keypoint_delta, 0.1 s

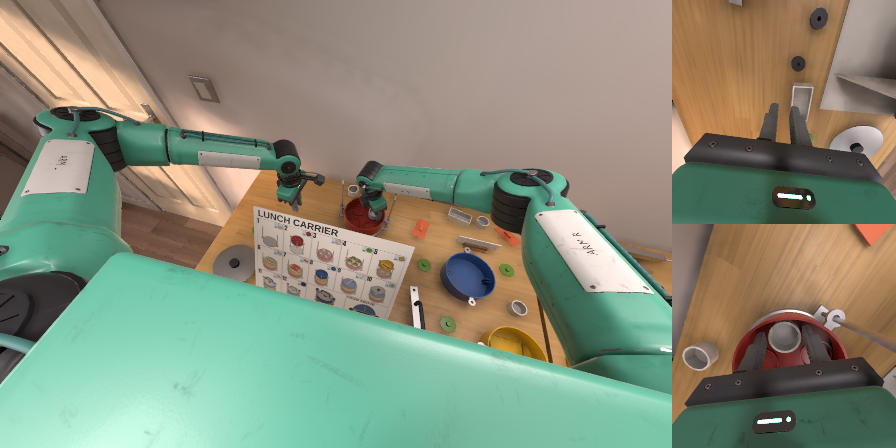R 147 694 502, 20 98 8, 40 0 -92, 52. L -135 615 472, 0 100 0, -37 0 -93, 17. Base. Camera 737, 0 84 54, 100 0 0

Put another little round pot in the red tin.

R500474497 L500500500500500500500500500 B500500500
